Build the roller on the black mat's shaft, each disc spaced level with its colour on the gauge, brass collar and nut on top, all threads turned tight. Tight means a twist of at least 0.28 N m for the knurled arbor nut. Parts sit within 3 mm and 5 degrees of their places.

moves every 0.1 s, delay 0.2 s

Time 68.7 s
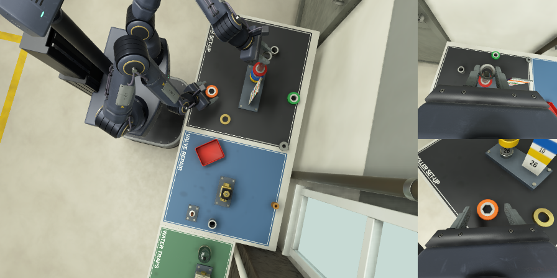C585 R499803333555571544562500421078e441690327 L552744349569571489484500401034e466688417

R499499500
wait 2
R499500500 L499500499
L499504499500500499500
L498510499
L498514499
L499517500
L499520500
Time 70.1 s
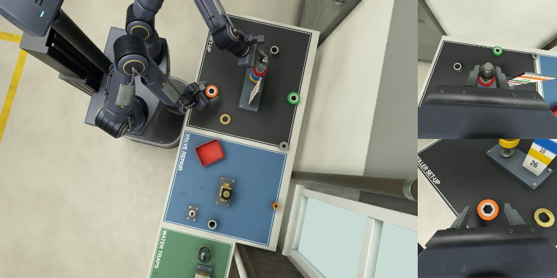C585 R499803333555571544562500421078e441690327 L552761348570571489484500401034e471690417

L498517499
L498510499
L498505499
L499502499500500500516
L499500499
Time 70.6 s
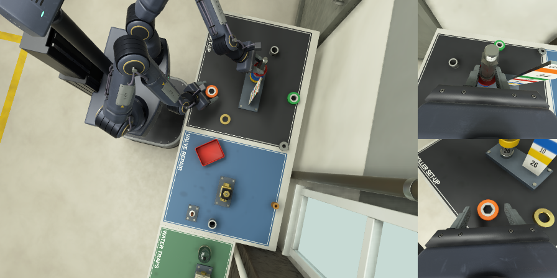C585 R499803333555571544562500421078e441690327 L552773349570571489484500401034e477694415

hold
hold
hold
L499500500
hold
L499499500
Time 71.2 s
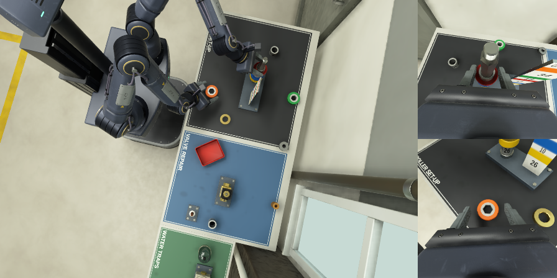C585 R499803333555571544562500421078e441690327 L552773348570571489484500401050e478695415

hold
hold
L496492500
L492483501
L486470502
L483460503500500500528
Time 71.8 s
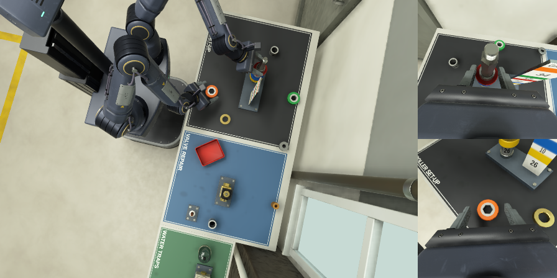C585 R499803333555571544562500421078e441690327 L551771349570571489484500401050e477694415

L486455503500501500500
L494452503500504500500
L511456504500508500500
L527462504500511500500e502505511
L537469503500514500500e519514512
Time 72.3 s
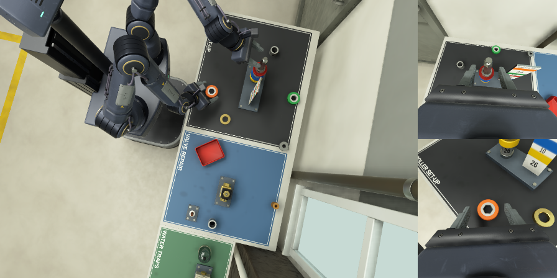C585 R499803333555571544562500421078e441690327 L546749350569571485479500402060e461686418

L542473501500516500500e529520510
R499499500 L543481496500517499500e538526507
L542491491500518499500
L540505485500519499500
L536517479500518499500
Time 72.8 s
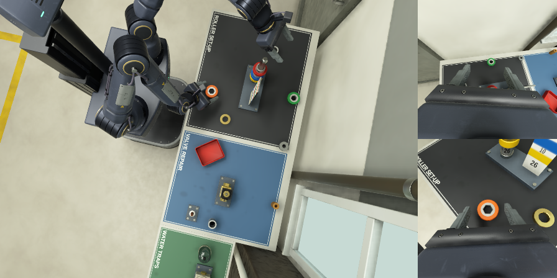C585 R499803333555571544562500421078e441690327 L565736351563571469456499410078e472694424

L531529475501517499500
L524537474501515499500
L518541477500512499500
L515544479500511499500e526538490
L513548481500509499500e523538490
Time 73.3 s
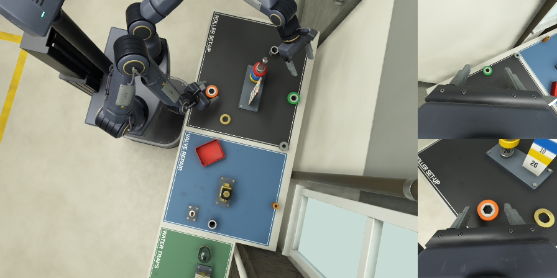C585 R499803333555571544562500421078e441690327 L585749339549571449428500431078e495714419

L510548484500508499500e518535491
L507549487500507500500e515534492
L506550490500505500500e513533493
L504552491500504500500e510532494
L502549493500504500500e508532495
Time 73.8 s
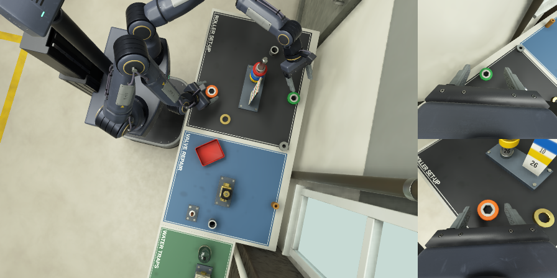C585 R499803333555571544562500421078e441690327 L592776331540571442418500443078e506733414

L501543494500503500500
L501535495500502499500
L500523497500502499500
L499515498
L499508499
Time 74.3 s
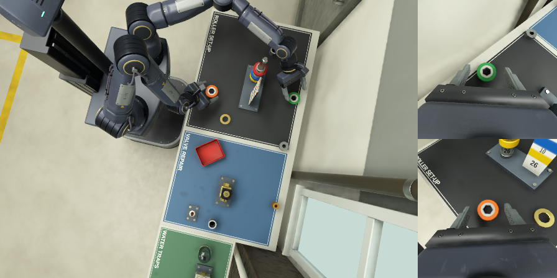C585 R499803333555571544562500421078e441690327 L594800327537570439414500448078e510749411

L499503499
hold
hold
hold
L501503497
L502508495
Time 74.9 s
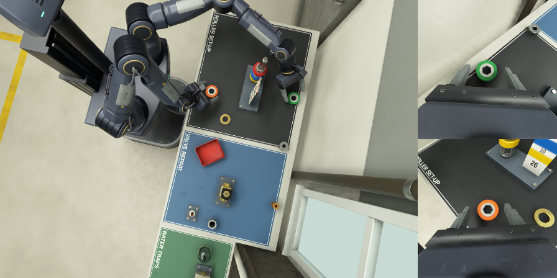C585 R499803333555571544562500421078e441690327 L594803327537570439414500449078e511752411

L502512494
L502512495501500500500
L501510496
L500506497500500500500
hold
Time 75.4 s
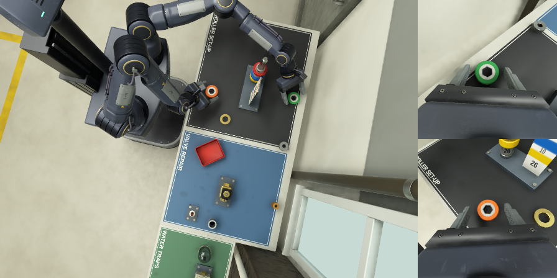C585 R499803333555571544562500421078e441690327 L595809325536571440414500449078e512755407

hold
L499499500500500500473
hold
L499500499
hold
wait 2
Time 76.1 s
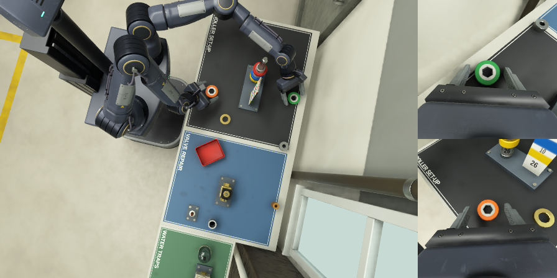C585 R499803333555571544562500421078e441690327 L595810324536571439414500449078e512756406

hold
hold
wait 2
L499491500500499500500
L499482500500497500500
L499468501500494499500
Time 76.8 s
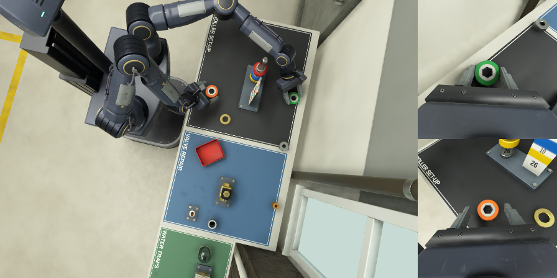C585 R499803333555571544562500421078e441690327 L595810324536571439414500449057e512756406

L499457502500492499500e496469504
L498450505501491500500e493465504
L497448508500490500500e491461504
L494448512500489500500e488460507
L491451515500489500500
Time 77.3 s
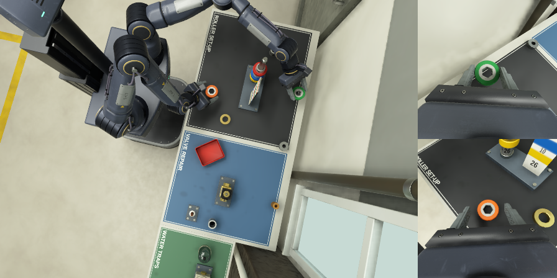C585 R499803333555571544562500421078e441690327 L595790326544571445422501437057e510743408

L489451520500489500500
L487455523500490500500
L484457524500490500500
L479458523500490500500e474467513
L474459520500489500500e471466511
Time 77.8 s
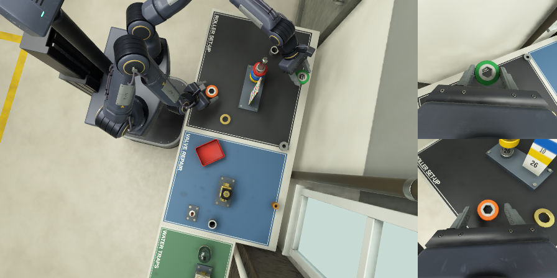C585 R499803333555571544562500421078e441690327 L590764337555571455436500423057e500720414

L469462516500488501500e468465507
L463465510500488500500e465464503
L459471505501489500500
L457480501501490500500
L457490499500492501500
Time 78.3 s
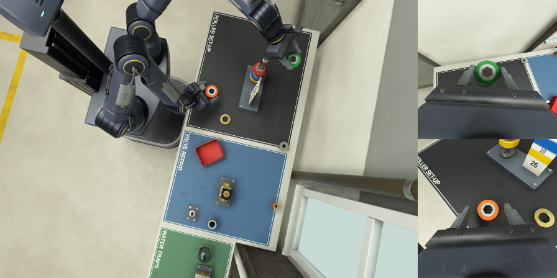C585 R499803334555571544562500421078e441690327 L576745345563570467453500412057e483700419

L463501501500494501500
L469509505500496500500
L478510506
L486508505
L493504502
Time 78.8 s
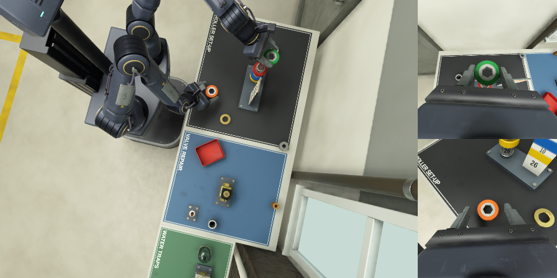C585 R499803333555571544562500421078e441690327 L554742347567571476466500406057e465688419

L497501500
L498499500500499500500
hold
hold
L499499499
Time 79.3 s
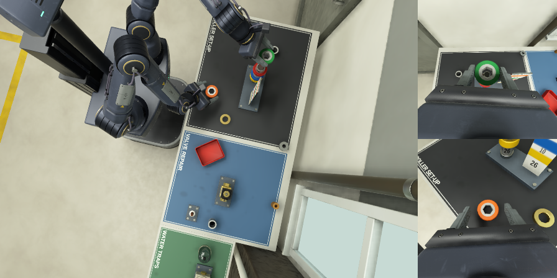C585 R499803333555571544562500421078e441690327 L552744348567571477467500406057e462686419

L499500499
L499505499
L499511499
L499516499
L499520499
L499524499e511506500
L499529499
